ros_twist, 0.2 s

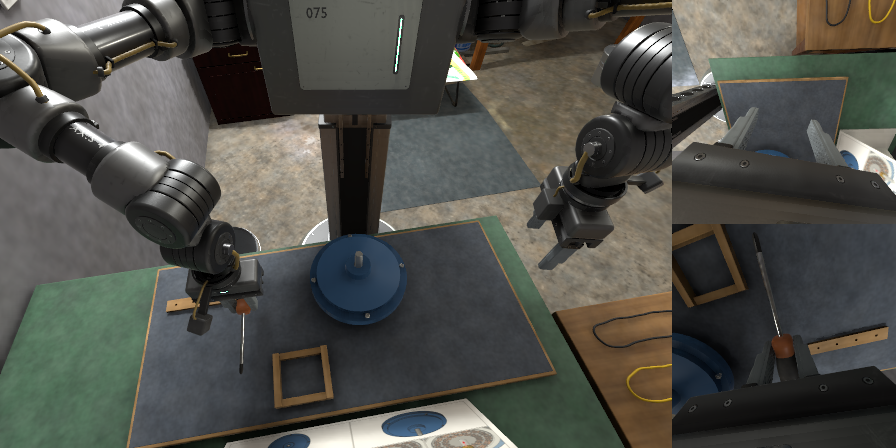R 507 -196 89, 1 2 -100, 16 -99 -2, 26. L 425 315 196, 0 0 -100, 100 -5 0, 69. Base. Camera 736 9 672, -58 -6 -81, -5 100 -4

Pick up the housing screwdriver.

right_twist: {linear: {x: 0.008, y: 0.082, z: 0.067}, angular: {x: 0.50, y: -0.17, z: -0.75}}
right_gripper: {position: 0.000}
left_twist: {linear: {x: 0.021, y: -0.056, z: 0.039}, angular: {x: 0.00, y: 0.00, z: -0.40}}
left_gripper: {position: 0.054}
cmd_vel: {linear: {x: 0.000, y: 0.000}, angular: {z: 0.00}}
